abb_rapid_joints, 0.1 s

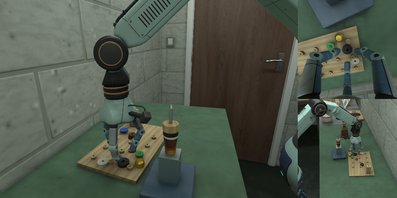R joints -37 39 87 -6 49 -16, 436 342 918, -1 -1 -100, 55 83 -1, 41, tips 0 -29 146, 24 14 147, -24 14 146. Torso joints 285. Base. Camera 133 633 1190, 56 -77 -30, -82 -58 -2
MoveAbsJ [-37.2,39.1,86.5,-5.8,49.3,-15.5], vmax, fine, tool0;
g_MoveTo 40.7;
Set_thumb [0.0,-28.7,146.4];
Set_index [24.4,14.4,146.6];
Set_middle [-24.4,13.9,146.3];
Set_torso [285.3];
Set_base [0.0,0.0,0.0];

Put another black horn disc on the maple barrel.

MoveAbsJ [-37.3,39.3,86.7,-5.8,48.9,-15.5], vmax, fine, tool0;
g_MoveTo 41.0;
Set_thumb [0.0,-28.8,146.4];
Set_index [24.2,14.3,146.7];
Set_middle [-24.3,13.8,146.3];
Set_base [-0.2,-0.1,0.0];
